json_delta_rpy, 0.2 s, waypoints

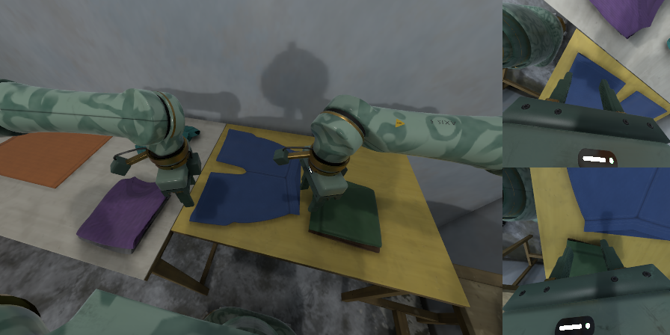R 435 -73 881, -1 0 -100, 94 35 -1, 51. L 379 211 893, 0 0 -100, 93 36 0, 51. Base. Camera 186 17 1264, 62 14 -77, 21 -98 0

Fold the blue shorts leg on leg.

{"right": {"position": {"x": 4.7, "y": 9.2, "z": -17.5}, "rotation": {"roll": 0.0, "pitch": 0.0, "yaw": -7.5}, "grip": 0.43}, "left": {"position": {"x": -4.5, "y": -5.1, "z": -22.5}, "rotation": {"roll": 0.0, "pitch": 0.0, "yaw": -7.5}, "grip": 0.43}, "base": {"forward": 0.2, "left": 0.0, "turn_left": 0.0}}
